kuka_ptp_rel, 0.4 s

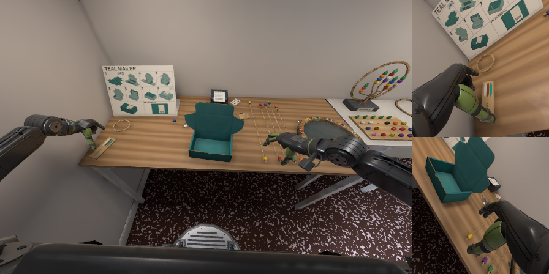R joints 13 77 -26 126 62 -42 15, 421 -270 943, 14 8 -99, 85 49 16, 82, tips 15 -2 125, 24 95 126, 6 95 126, -10 40 66, -21 39 60. L joints 29 74 -33 81 70 -46 11, 508 539 907, 3 0 -100, -99 -13 -3, 71, tips 15 12 123, 15 -105 124, 6 -43 77, -10 -40 66, -22 -39 60. Torso joints 452. Base. Head 2 50. Camera 99 4 1417, 64 2 -77, 4 -100 0

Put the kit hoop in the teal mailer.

R: PTP_REL {A1 0.64, A2 -0.82, A3 -0.27, A4 -0.62, A5 0.27, A6 -0.66, A7 -0.68}
R: GRIP(81.5)
L: PTP_REL {A1 0.63, A2 -0.75, A3 -0.11, A4 -0.74, A5 -0.29, A6 -0.48, A7 -0.45}
L: GRIP(71.1)
SET_base({forward 21.6, left 0.0, turn_left 0.00})
